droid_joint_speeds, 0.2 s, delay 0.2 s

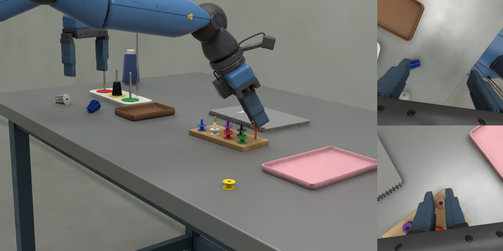R joints 2 39 43 -10 -52 -161, 756 -265 58, 49 -15 -86, -28 -96 0, 19. L joints -18 18 95 0 -113 133, 514 78 126, 1 0 -100, -90 -43 -1, 94. Torso joints 777. Camera 87 -1111 323, 49 83 -26, 86 -51 2

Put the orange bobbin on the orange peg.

[0.00, 0.05, -0.18, -0.02, 0.12, 0.03, 1.00, 0.00, 0.00, 0.00, 0.00, 0.00, 0.00, 0.00, 0.000]
